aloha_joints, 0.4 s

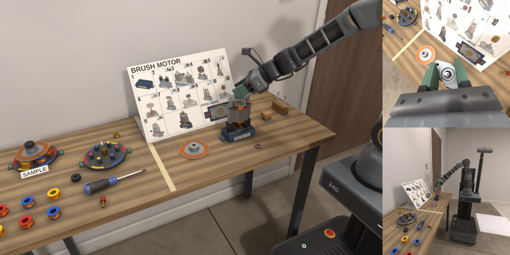R joints 68 6 126 93 22 69, 303 -415 195, 61 -52 -60, -65 -76 0, 35. Torso joints 433. Base. Camera 777 345 634, -29 -78 -56, -92 39 -6
[1.187, 0.100, 2.199, 1.627, 0.382, 1.207, 0.37, 0.433, 0.000, 0.000, 0.000]

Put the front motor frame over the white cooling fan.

[1.192, 0.111, 2.205, 1.659, 0.393, 1.164, 0.00, 0.433, 0.000, 0.000, 0.000]
